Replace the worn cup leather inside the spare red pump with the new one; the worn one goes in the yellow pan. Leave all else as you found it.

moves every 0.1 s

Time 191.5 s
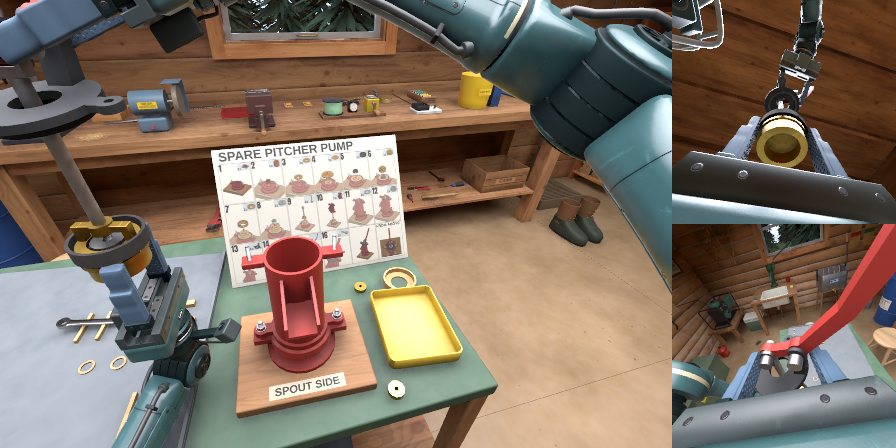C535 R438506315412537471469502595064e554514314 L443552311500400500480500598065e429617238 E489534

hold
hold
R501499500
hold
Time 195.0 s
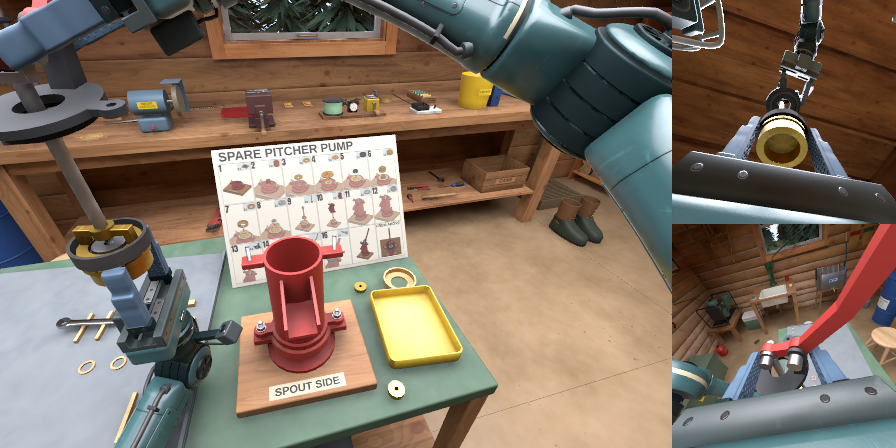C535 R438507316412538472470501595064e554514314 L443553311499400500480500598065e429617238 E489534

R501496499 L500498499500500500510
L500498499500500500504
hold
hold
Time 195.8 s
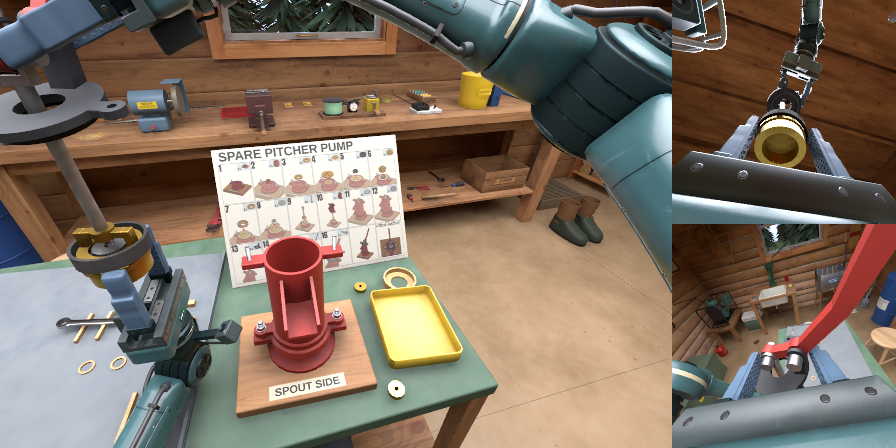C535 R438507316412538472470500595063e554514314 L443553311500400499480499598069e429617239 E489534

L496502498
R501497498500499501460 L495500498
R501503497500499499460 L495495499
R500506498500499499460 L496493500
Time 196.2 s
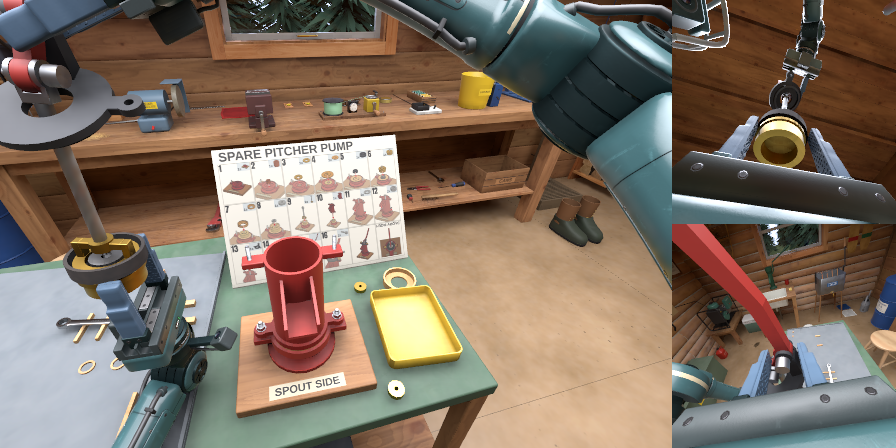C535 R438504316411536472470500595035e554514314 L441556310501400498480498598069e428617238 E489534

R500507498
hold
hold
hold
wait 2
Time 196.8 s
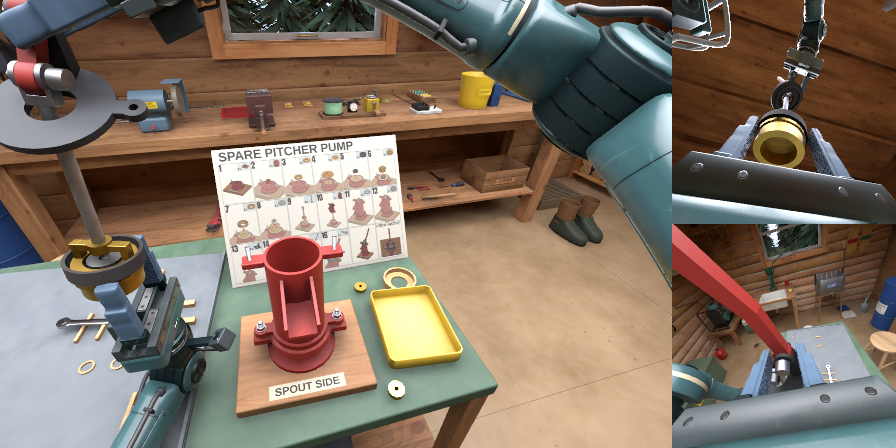C535 R438504316411535472470500595033e554514314 L440556310501400497480497598069e428617238 E489534

hold
hold
hold
hold
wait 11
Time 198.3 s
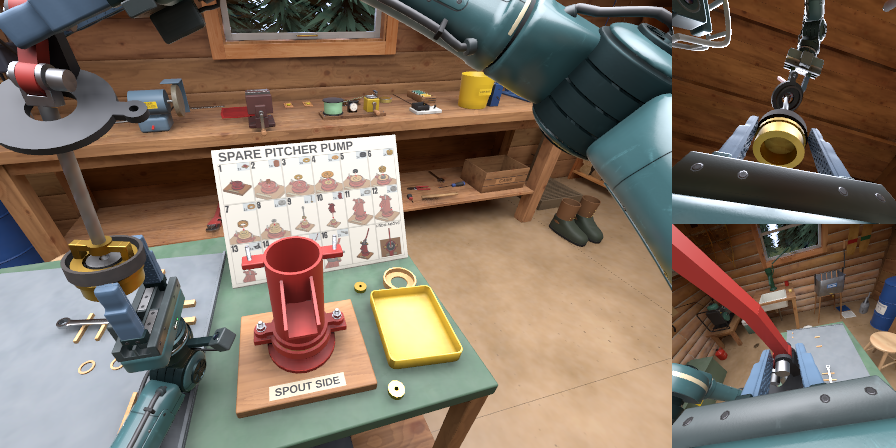C535 R438504316411535472470500595032e554514314 L440556310501400497480497598069e428617238 E489534

hold
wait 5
L501492502
L501494502
L500496501
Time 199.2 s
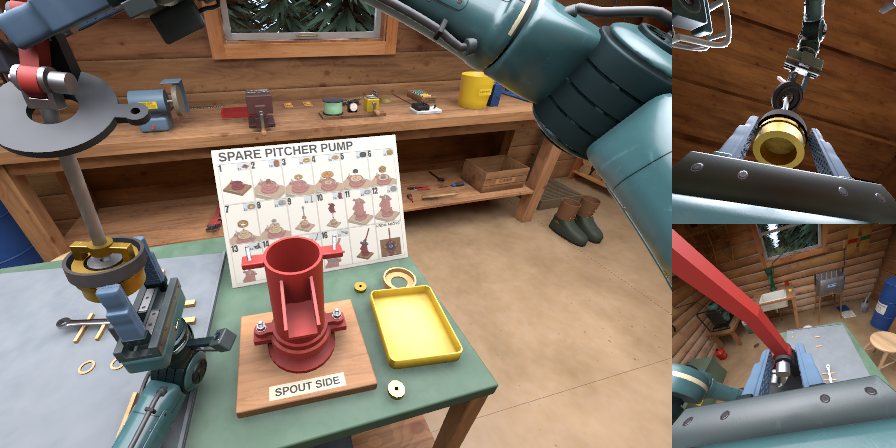C535 R438504316411535472470500595031e554514314 L440557310501400497480497598069e428617238 E489534

L500498501
L500501502
L500504504
R498509499500499497500 L500507505
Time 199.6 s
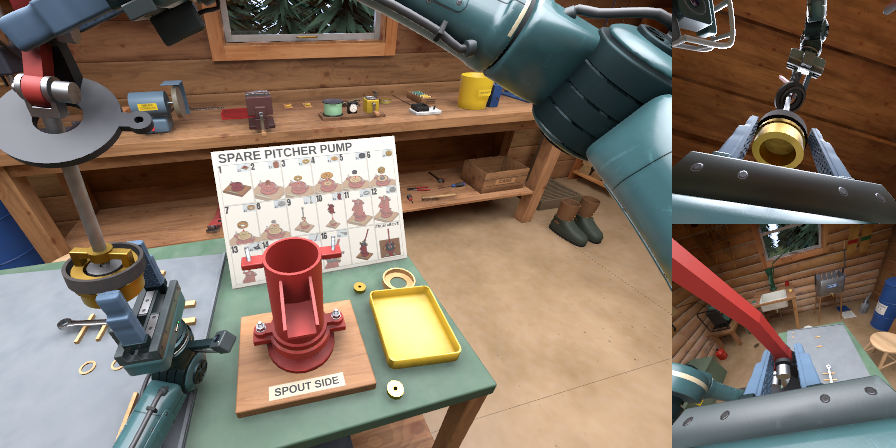C535 R438504316411535472470499595028e554515315 L440558310501400494480494598070e428617239 E489534

R498501503500500500500 L498501502499500500500
hold
hold
R497505504
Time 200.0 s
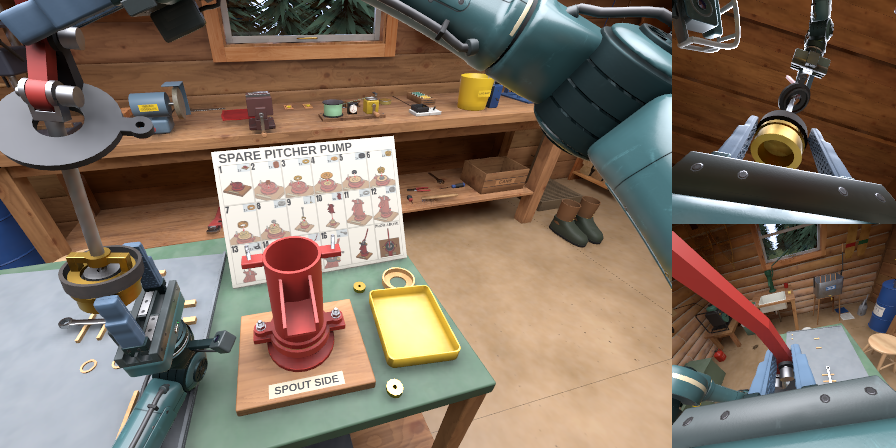C535 R438503317410535473471499596021e554514316 L440558308501401490480490597071e427616241 E489534

L498500511
L498503505499500500500
hold
hold
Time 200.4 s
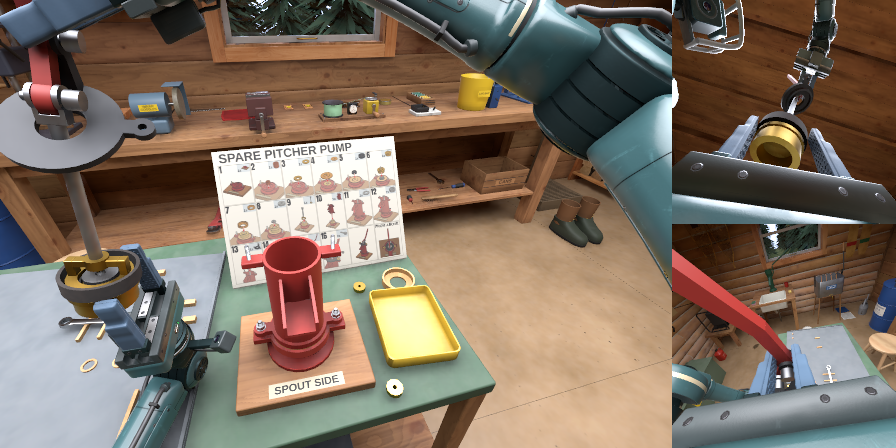C535 R438503317410535473471499596021e553515316 L440558308501401488479488597070e428616242 E489534

L498502506498500500500
hold
L498501507
L498500508496500500500
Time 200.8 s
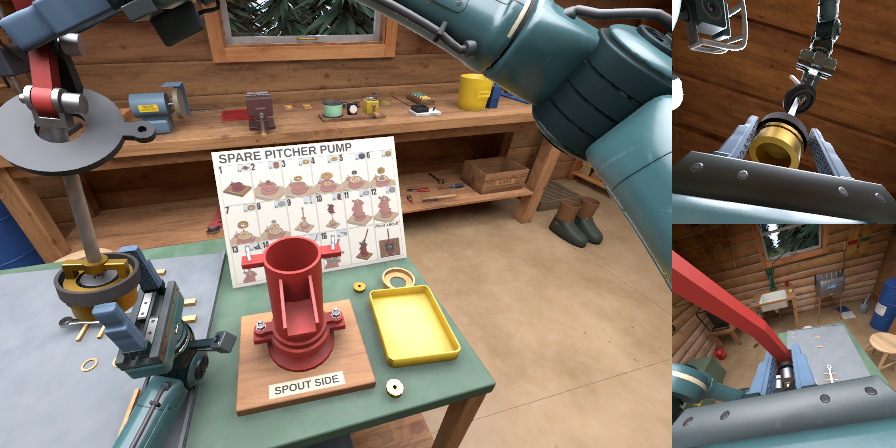C535 R438504316411535473470499595021e553515316 L440558307502401486480486597070e428616242 E489534

hold
R498501504 L498499508
hold
R498501504
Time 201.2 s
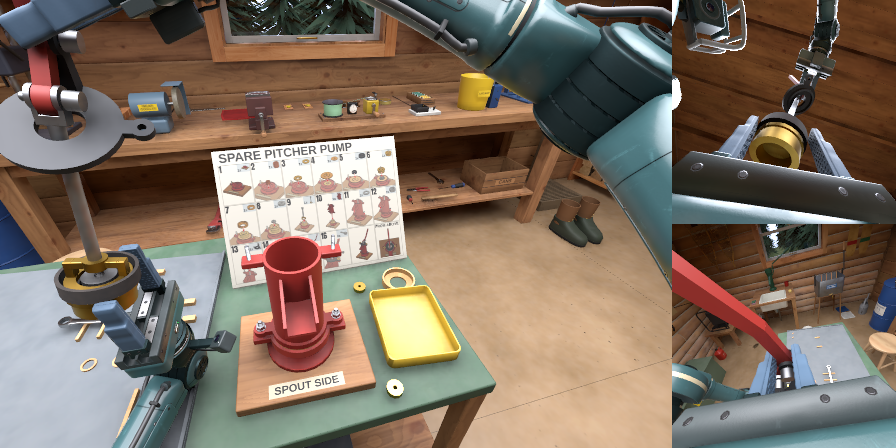C535 R438503316410535473470499596021e554514315 L440558308502401487480487597070e428616241 E489534

hold
R498499504 L498497506
R498497503 L499495506
R499494503 L499493505
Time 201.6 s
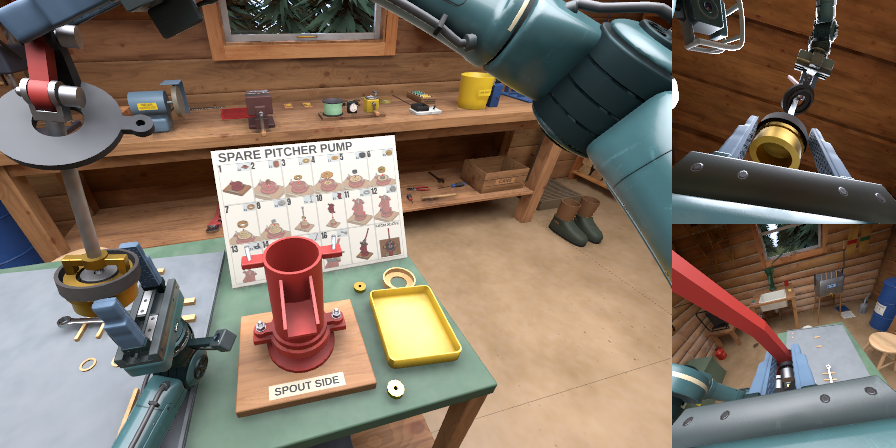C535 R438502316411536473470499595021e554514314 L440558308501401488479488597070e428616240 E489534

R500492501 L499491503
R501489500 L499489501
R502489498 L500488500
R502489498 L500491500
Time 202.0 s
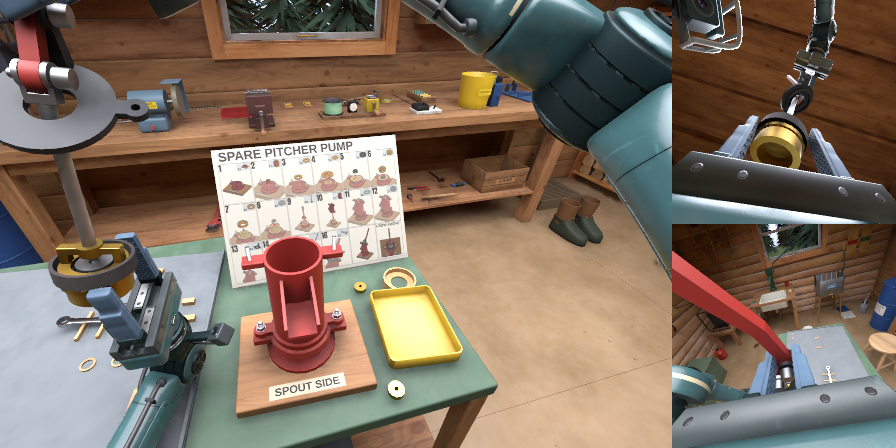C535 R438499316411536472470499595021e553512313 L440554308501401489479489597070e428616240 E489534

R501491499 L500494500
R501492500
R502492499
R502491499
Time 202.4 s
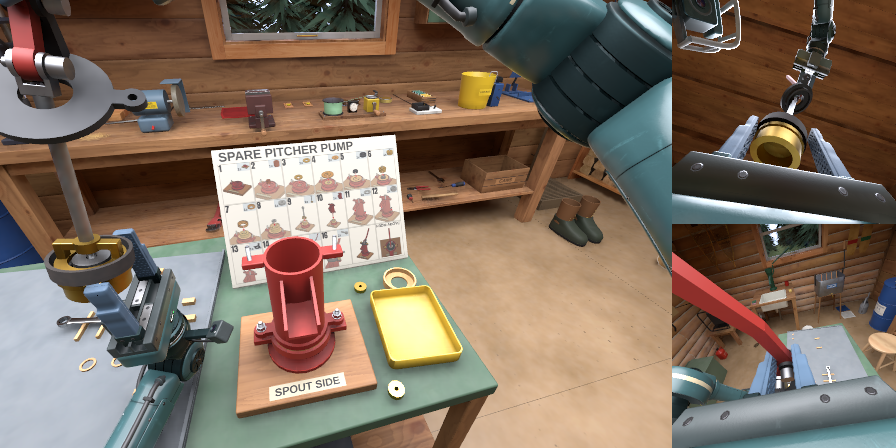C535 R438497316411536472470499595021e552511313 L440553308501401489479489597070e428616240 E489534

R502490499
R502489499
R502488500
R502488500
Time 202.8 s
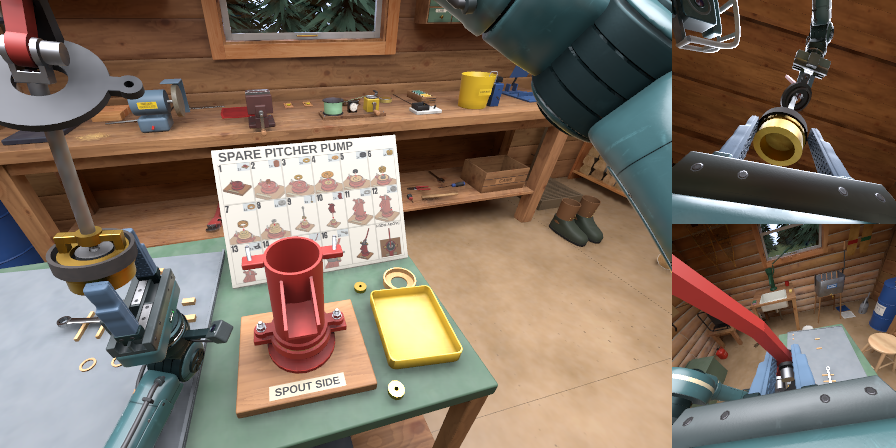C535 R438495316411537472470499595021e551509312 L440553308501401490479490597069e428616240 E489534

R502488500
R502487499
R502486499498500502500
R502486499
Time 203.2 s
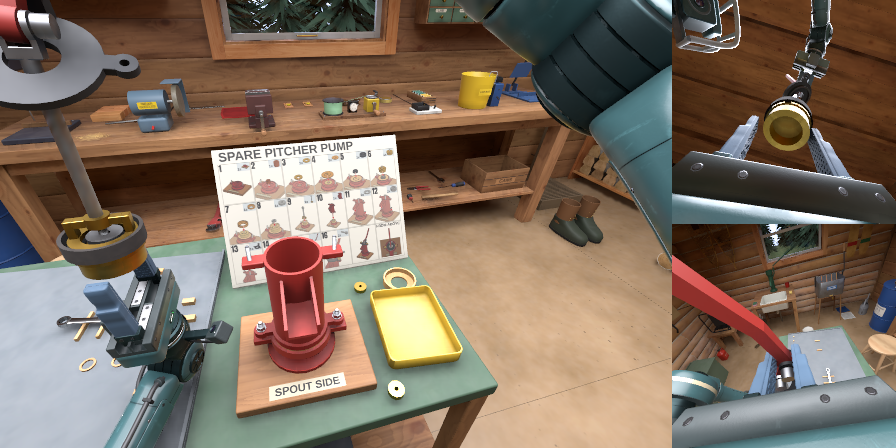C535 R439491316411536472470500595021e550508311 L440553308501401490479490597069e428616240 E489534

R501487499
R501488498
R501489499 L501500499
hold
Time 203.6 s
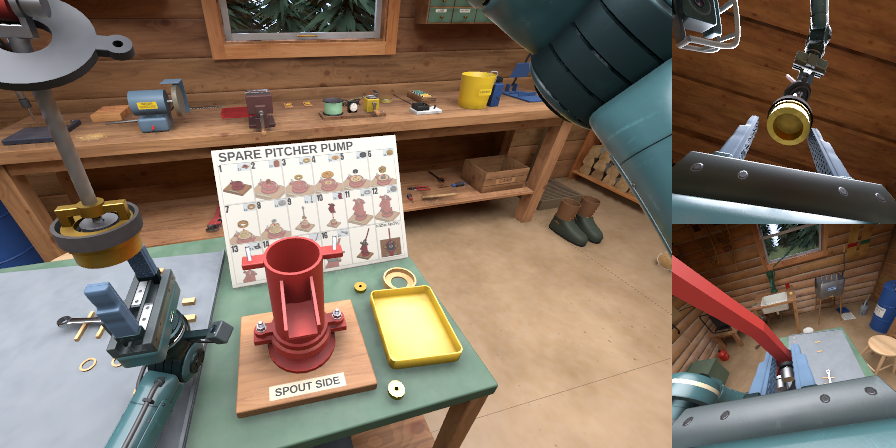C535 R438487316411536472470500595021e549506310 L440553308501401490479490597069e428616240 E489534

hold
R502497499
hold
hold
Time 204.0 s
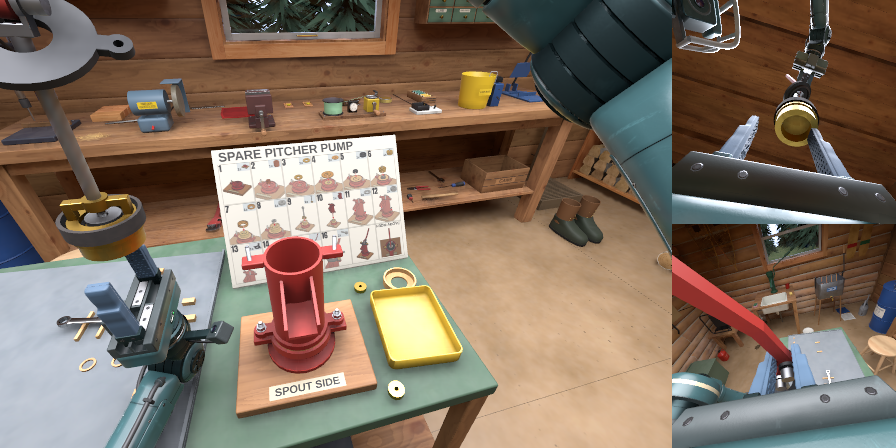C535 R439487316411536472470500595021e549506310 L440554308501401490479490597069e428616240 E489534

R501496499
hold
hold
hold
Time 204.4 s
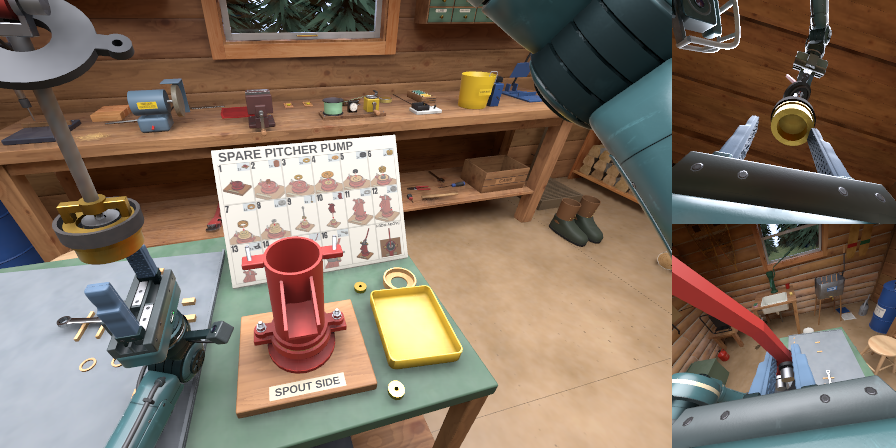C535 R438487316411536472470500595021e549506310 L440554308501401490479490597069e428616240 E489534

hold
hold
L500500499
hold
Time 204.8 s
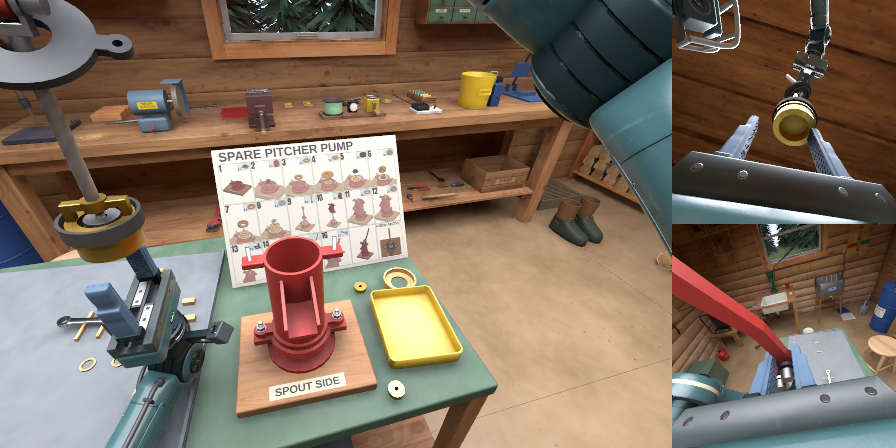C535 R438487316411536472470500595021e549506310 L440554308501401490479490597069e428616240 E489534

hold
R501497499
L502500501498500499503
L504498506494500499500
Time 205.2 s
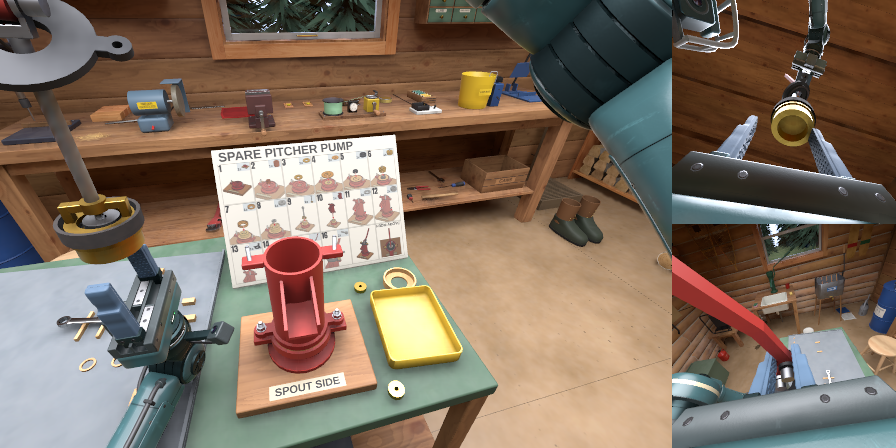C535 R438488316411536472470500595021e549506310 L440554309500400492479492598072e429616239 E489534

R502496499499500500500 L505496509492500499500
L505494507494500499500
R501497498500500500500 L504492504497500500500
R501497498500500499500 L504490502
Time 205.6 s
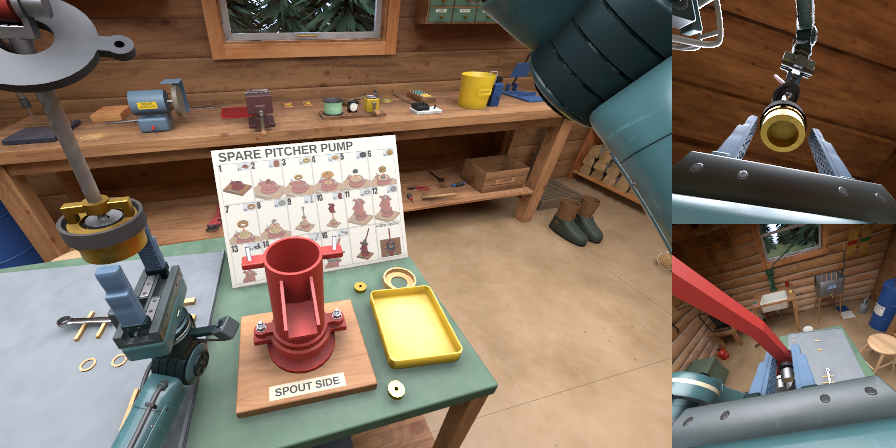C535 R438488316412538472470500595021e548506310 L442551312500400500479500598072e430617238 E489534

R501497499 L503490500
R501496499499500500500
R502497499500500500500
hold
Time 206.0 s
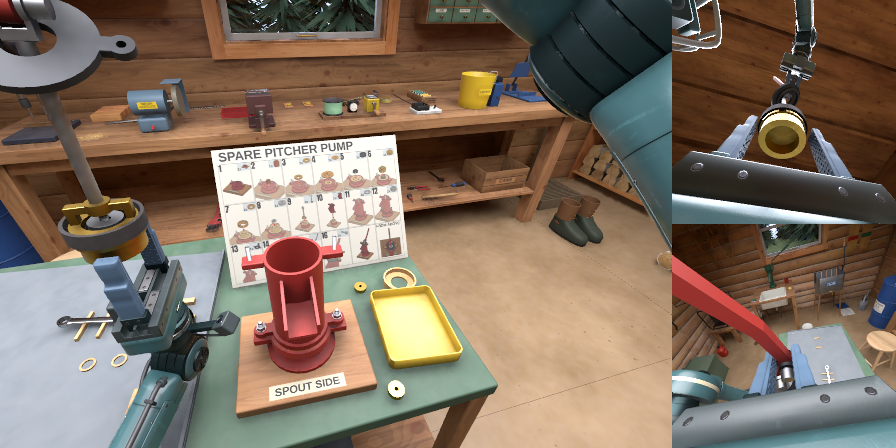C535 R438488316412540473470500595021e547505309 L442549312500400500479500598072e430617239 E489534

hold
R501496499
hold
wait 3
L498500499499500501500
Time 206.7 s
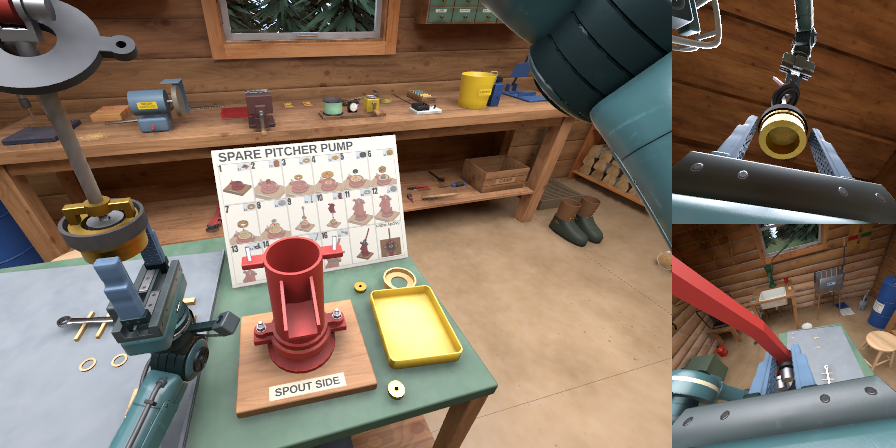C535 R438488316412540473470499595021e547505309 L442549312500400500479500598072e430617239 E489534

L496500499499500502500
L495500499499500503500
L496499499500500504500
hold
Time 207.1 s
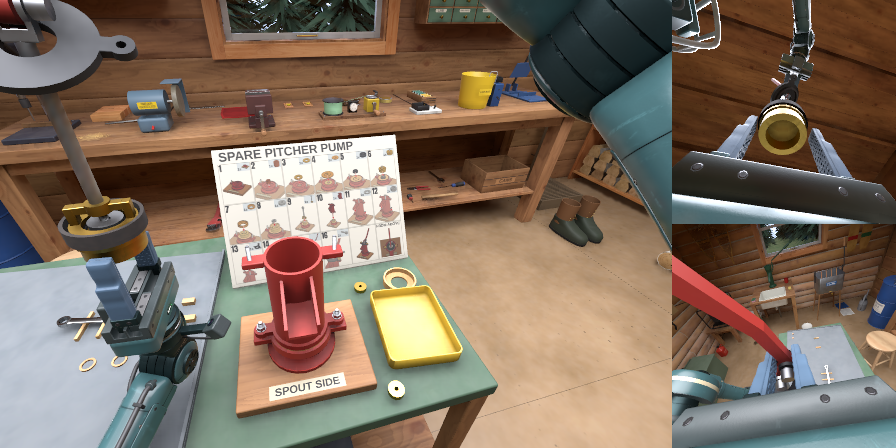C535 R438488316412540473470499595021e547505309 L441549312504400501479500598072e427616238 E489534

hold
hold
hold
L500500499
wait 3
L501499499500500500476
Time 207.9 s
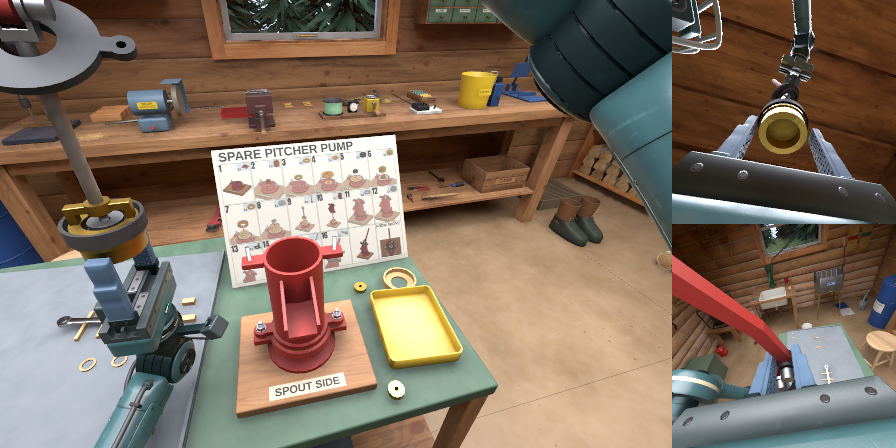C535 R438488316412540473470499595021e547505309 L440549312505400501479500598072e426616238 E489534

hold
hold
hold
hold
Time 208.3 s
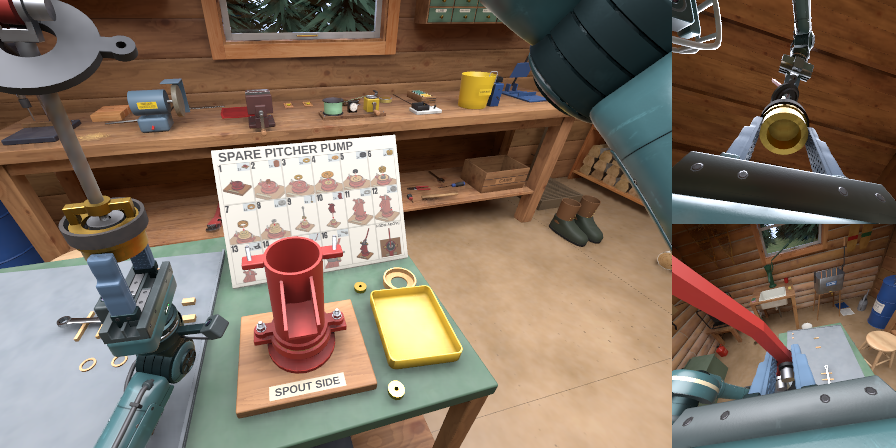C535 R438488316412540473470499595021e547505309 L440549312505400501479500598059e426616238 E489534

hold
hold
hold
L500500499499512500500
L500500499498534500500e479494503
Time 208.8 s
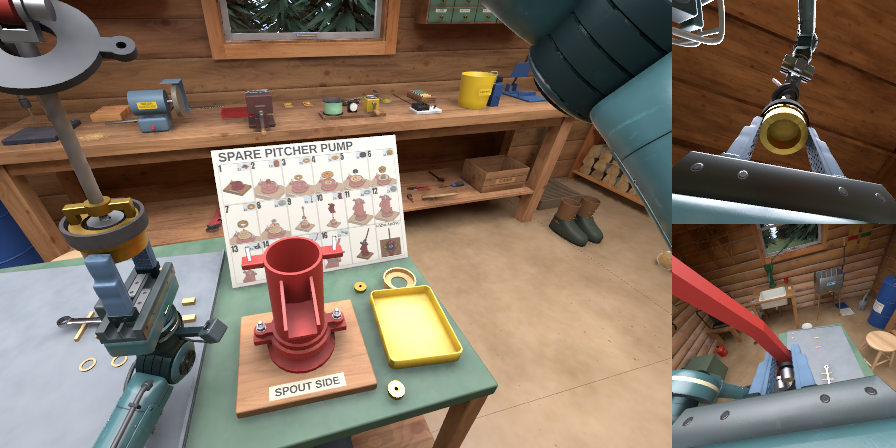C535 R438488316412540473470499595021e547505309 L440549311505400501493501600059e425616238 E489534

L500499500498550500500
L500499500498554499500
L501499500497554500500e473488506
L501500499497555500500
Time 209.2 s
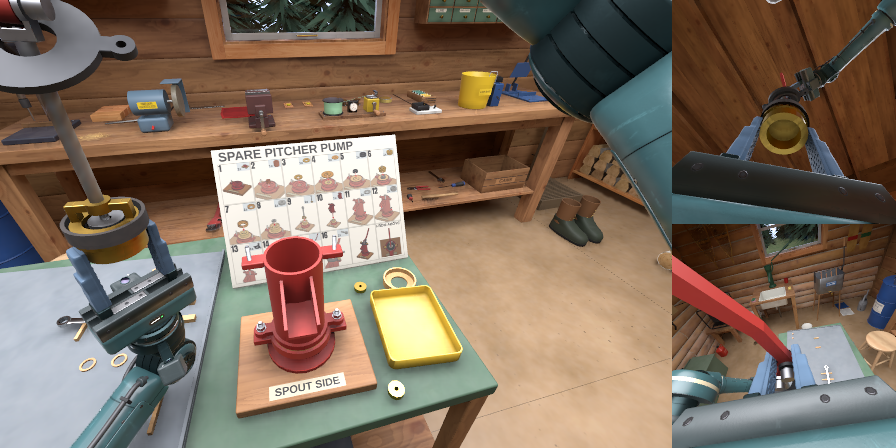C535 R438488316412540473470499595021e547505309 L440549312504400501559503581059e414612240 E489534

L501500499497555500500
L500499499497555500500e477485508
L500499499498555500500
L500499499498555500500
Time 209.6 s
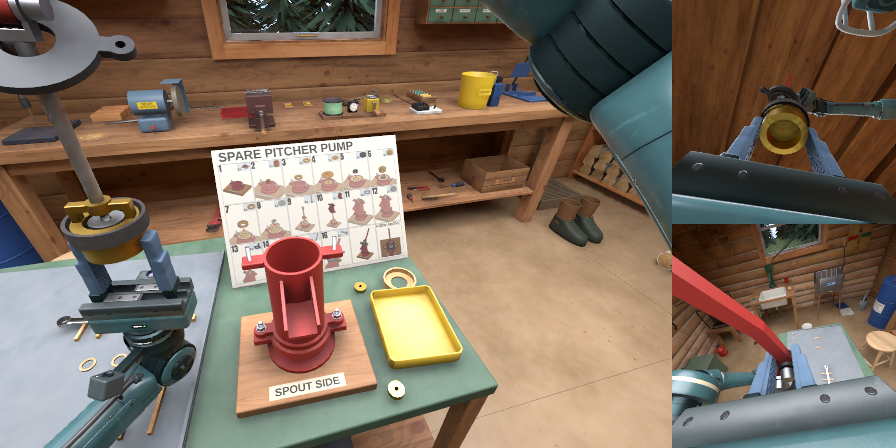C535 R438488316412540473470499595021e547505309 L440550312504400501600504502059e405606244 E489534

L501499499498555500500
L501499499497555500500e484485509
L500499499497555500500
L500499500497555499500
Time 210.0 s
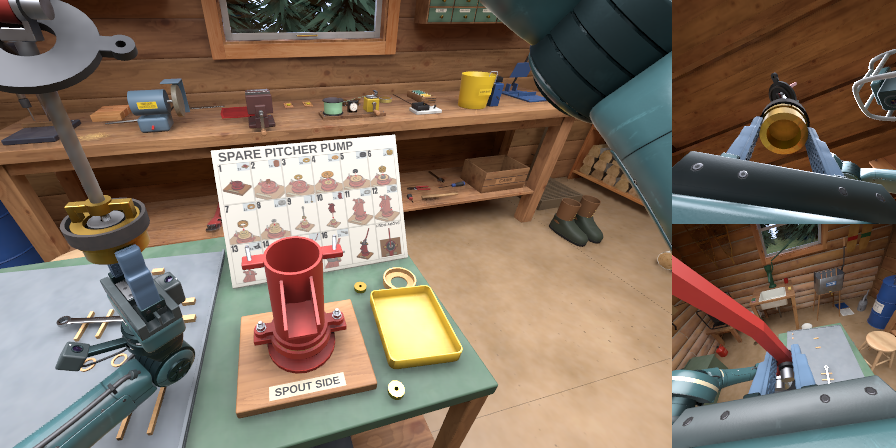C535 R438488316412540473470499595021e547505309 L440549312505400501577503436059e398600247 E489534

L500499500497555499500e490486509
L500499500497554499500
L500499500497554499500
L501499500497555499500e492487508
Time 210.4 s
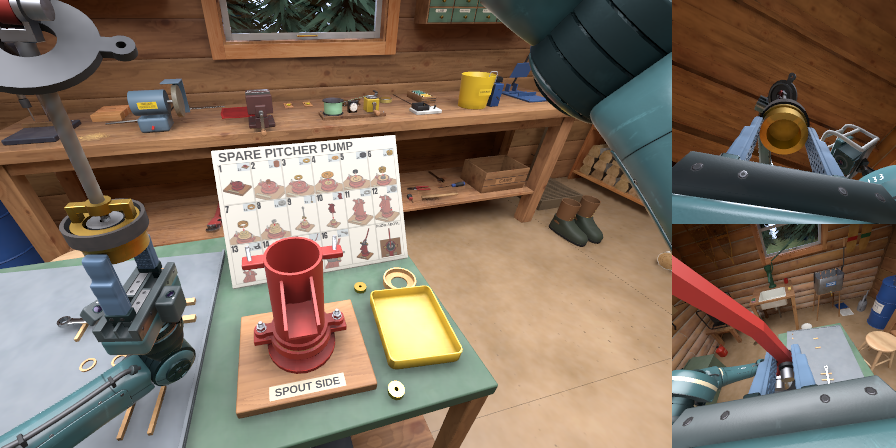C535 R438488316412540473470499595021e548505309 L440550312505400500496500400058e394594250 E489534

L501499500497555499500
L500499499496555500500
L500499499496555500500
L501499499497555500500e493487508
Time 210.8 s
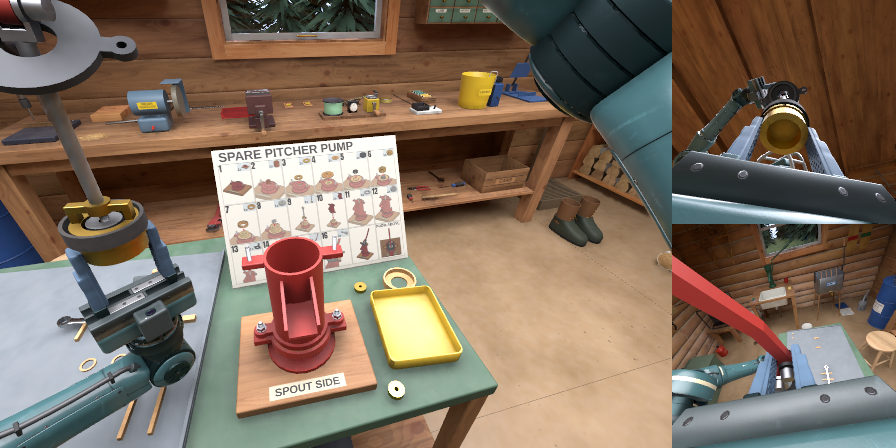C535 R438488316412540473470499595021e548505309 L440550312504400501424496435058e391589253 E489534

L501499500497555500500
L501499500497555500500
L501499499498555500500
L501499499498555500500e497487508
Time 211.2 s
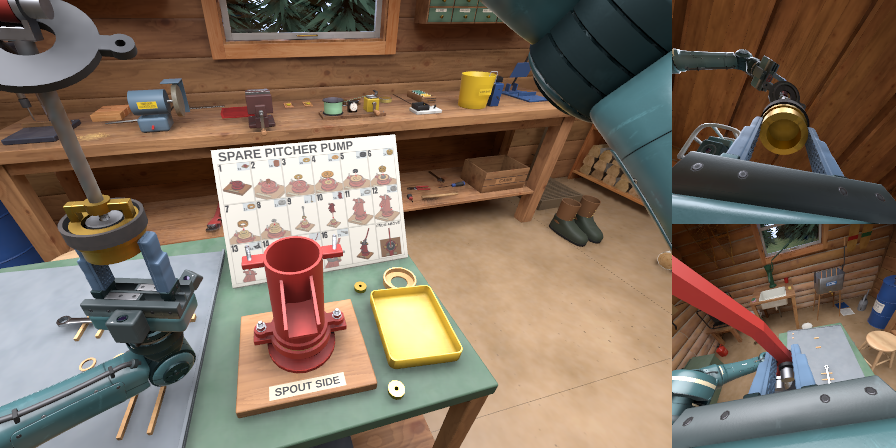C535 R438488316413540473470499595021e547505309 L440550312504400501400496500058e389584257 E489534

L501499499498543500500
L500501499499522500500
hold
hold
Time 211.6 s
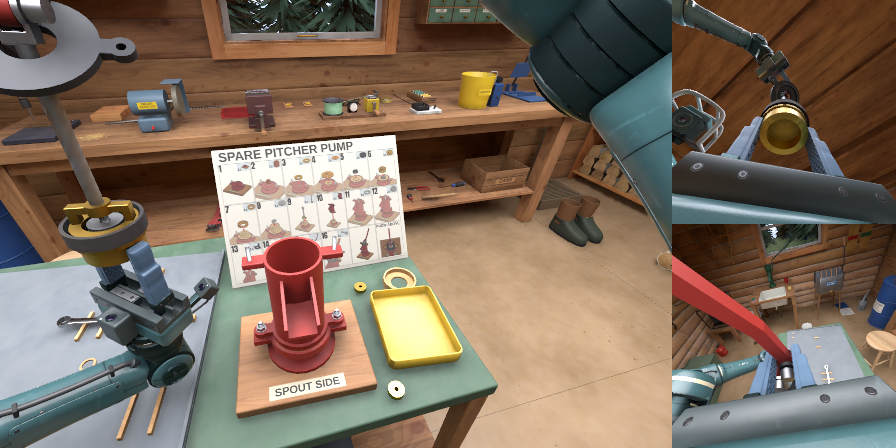C535 R438489316413540473470499595021e548505309 L440550312505400501408496539058e389582258 E489534

L501500499
hold
hold
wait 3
L500500499500500500510
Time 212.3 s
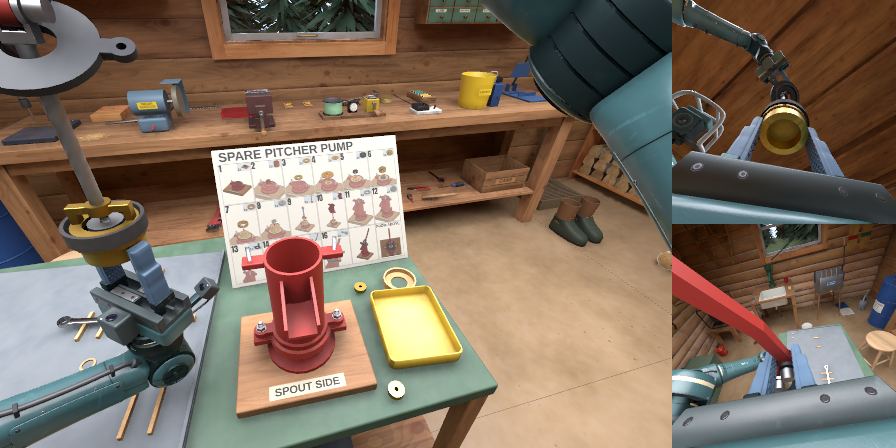C535 R438489316413540473470499595021e547505309 L440550312505400501408496539058e389582258 E489534

hold
hold
hold
L501499499
L501497499
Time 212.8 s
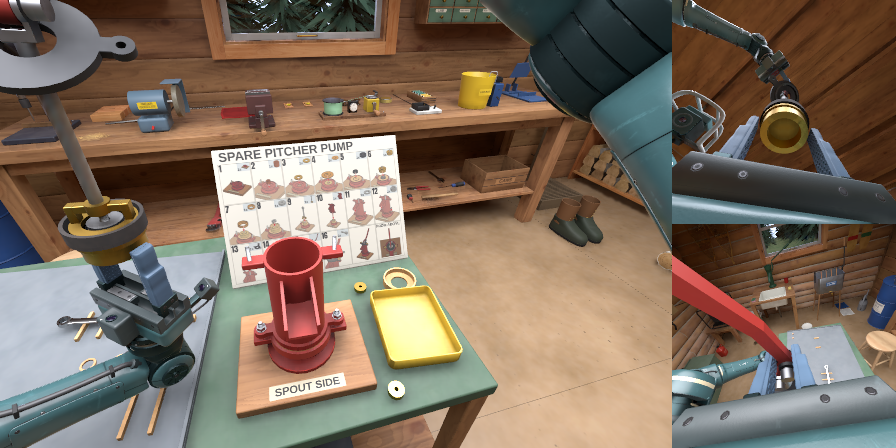C535 R438488316412540473470499595021e547505309 L440550312505400501408496539068e389582258 E489534

L501497499501488500500
L500498500502466500500
L500499499502450500500
L501500499502445501500e502509494
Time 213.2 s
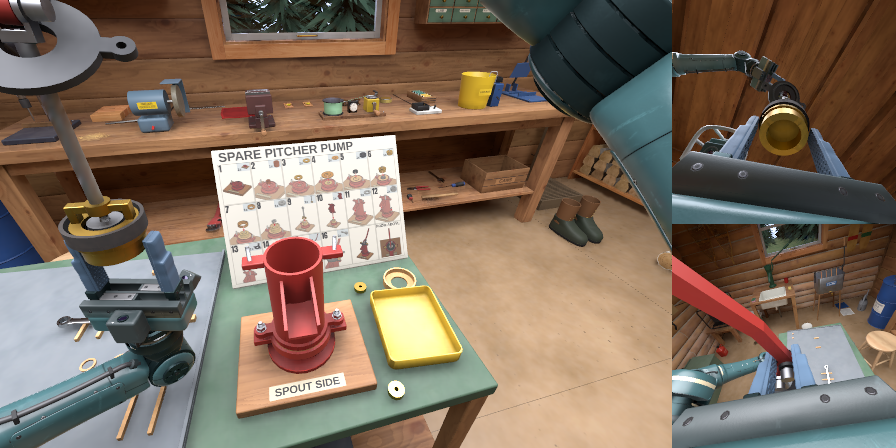C535 R438488316412540473470499595021e548505309 L440550312504400501401496487068e390585256 E489534

L501500499503445501500
L500500500503445501500
L500499499503444500500
L501500499503444500500e505510493
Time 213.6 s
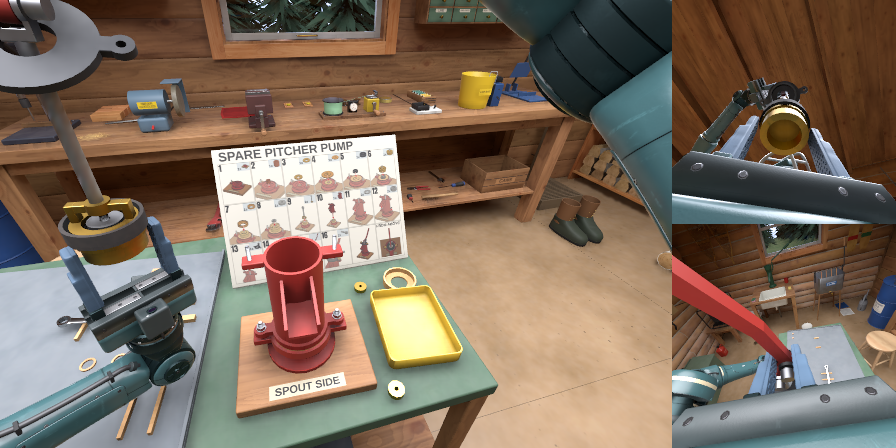C535 R438488316413540473470499595021e547505309 L440549312504400501442497418068e391589254 E489534

L501500499503445501500
L500500499502445501500
L500500499502445500500
L501499499503444500500e507512493
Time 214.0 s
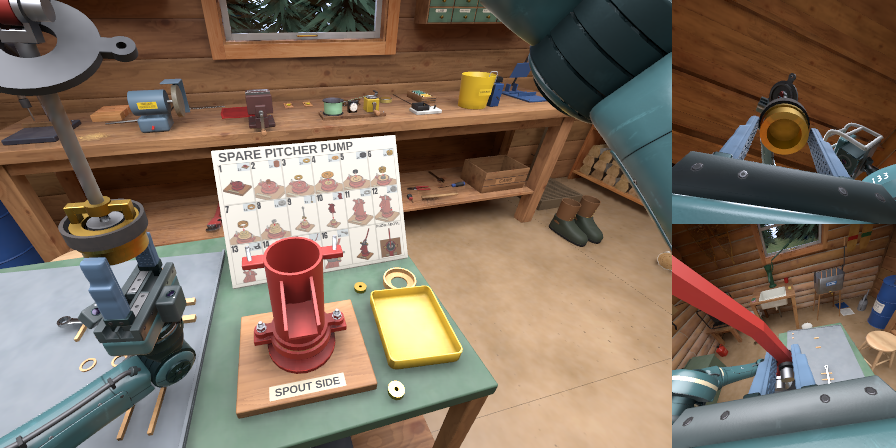C535 R438488316413540473470499595021e548505309 L440550312504400501520500402068e394595250 E489534

L501499499503444501500
L500499499503445501500
L500500499502445500500
L500500499503445500500
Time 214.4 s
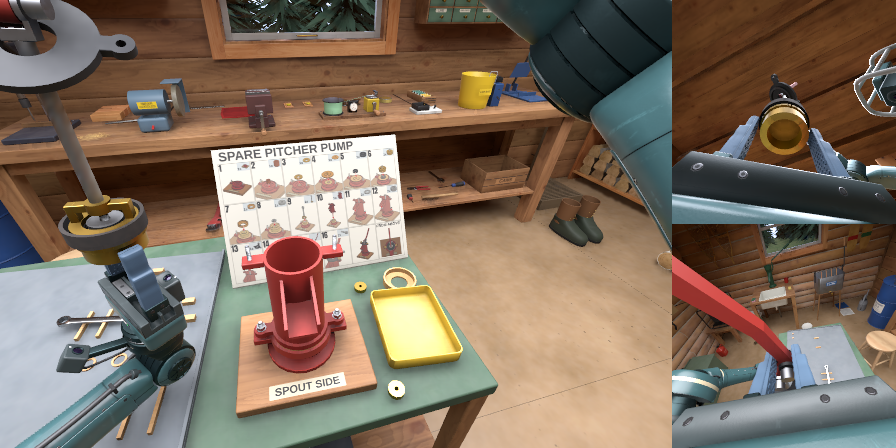C535 R438488316413540473470499595021e547505309 L440549312504400501586503448068e399600247 E489534

L501500499503445501500e512512492
L501500499502445501500
L500500499502445500500
L500500499503445500500e518513492
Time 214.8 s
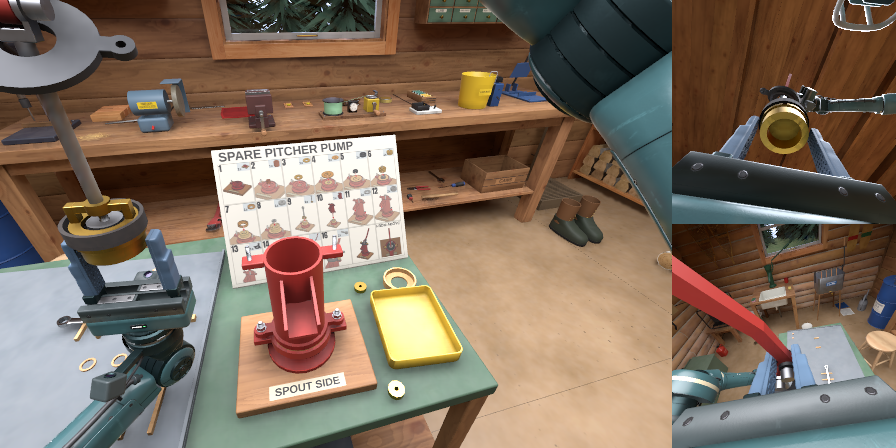C535 R438488316413540473470499595021e547505309 L440550312504400501596505527068e405606243 E489534

L501499499503445501500
L501499499503444501500
L500500499503445500500
L500500499503445500500e523512494
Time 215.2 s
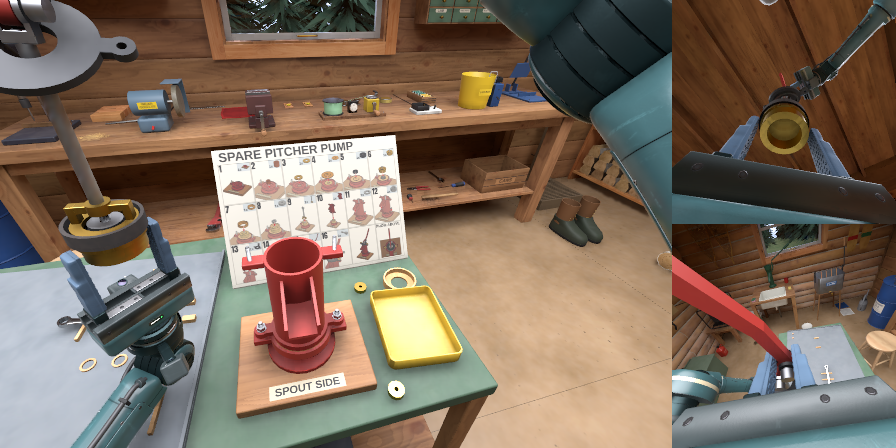C535 R438488316412540473470499595021e548505309 L440550312505400501545503589068e414612240 E489534

L501500499502445500500
L501500499503445500500
L500500499502457501500
L500500500501479501500
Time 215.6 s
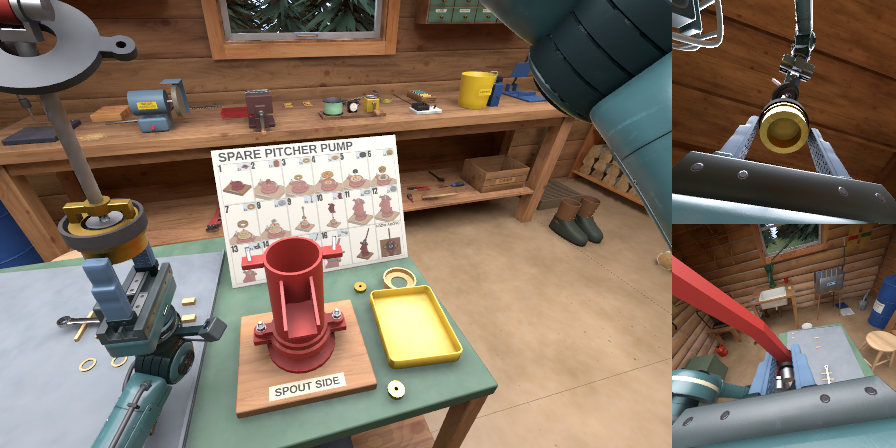C535 R438488316412540473470499595021e547505309 L440550312505400501478500598068e425616238 E489534

hold
L501499499
hold
L501499499500500500500
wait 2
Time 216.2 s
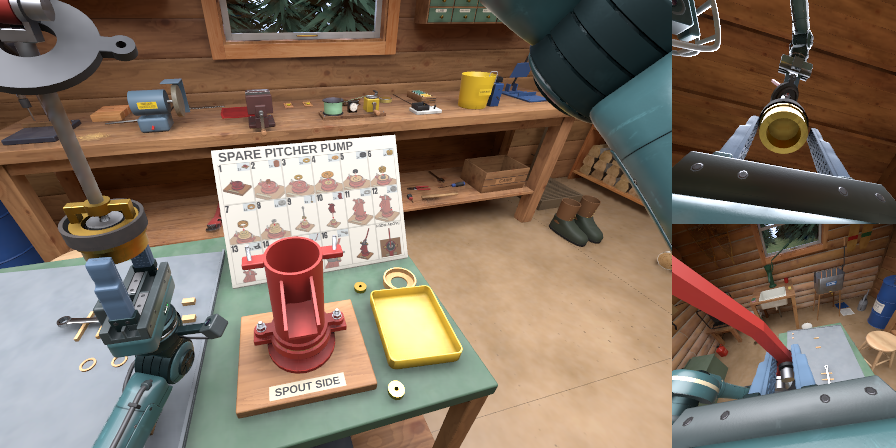C535 R438488316413540473470499595021e547505309 L440550312505400501477500597068e426616238 E489534

L500499499500500500482
hold
hold
hold
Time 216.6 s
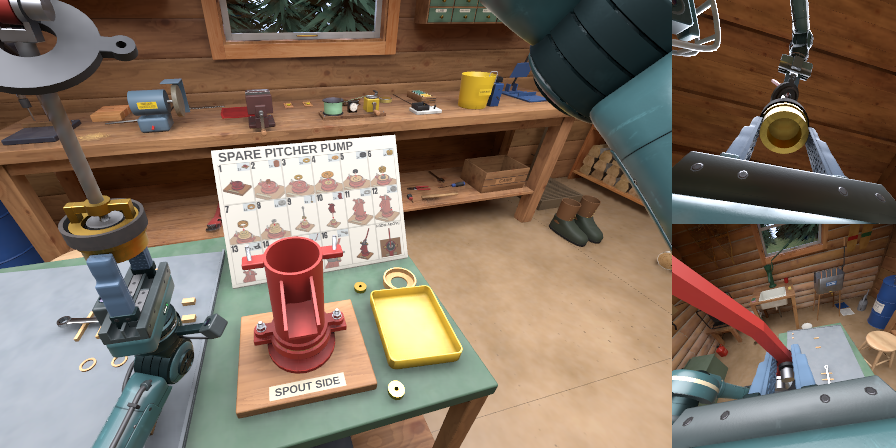C535 R438488316412540473470499595021e547505309 L440549312505400501477500597059e426616238 E489534

L501500499
hold
L501500499500512500500e491497502
L501499499499534499500
L500499499498550499500
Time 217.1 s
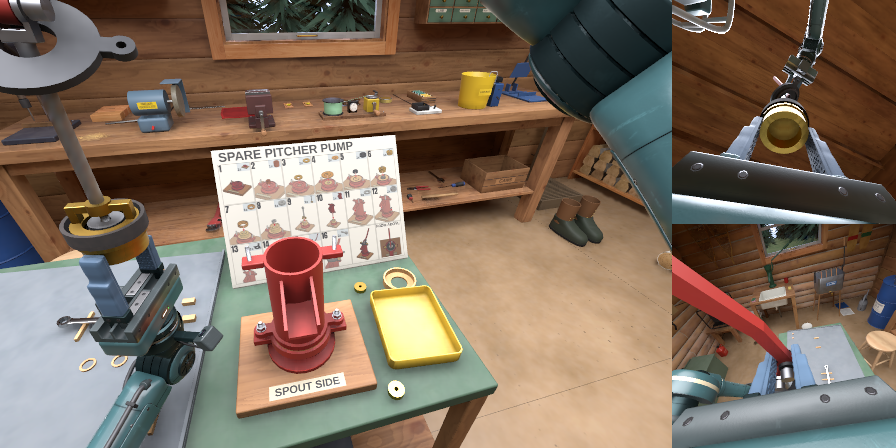C535 R438488316412540473470499595021e547505309 L440550312504400501509501600059e422615238 E489534

L500499499498555500500e471489506
L500499499498555500500
L500499499498555500500
L500499499498555500500e476485508
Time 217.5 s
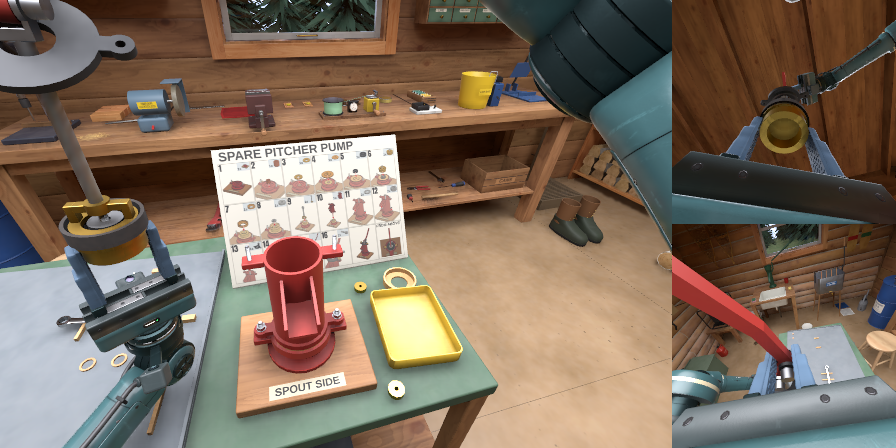C535 R438488316412540473470499595021e547505309 L440550312504400501573504569059e411610241 E489534

L501499499498555500500
L500499499498555499500
L500499499497555499500
L500499499498555499500e483485509
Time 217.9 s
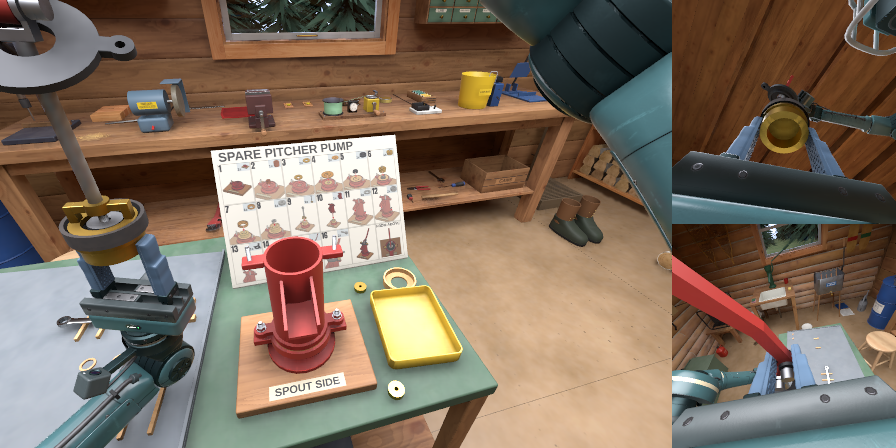C535 R438488316412540473470499595021e547505309 L440550312505400501599505483059e402604244 E489534

L500499499498555499500
L500499499498555499500
L500499499497555499500
L500499499497555499500e489486509
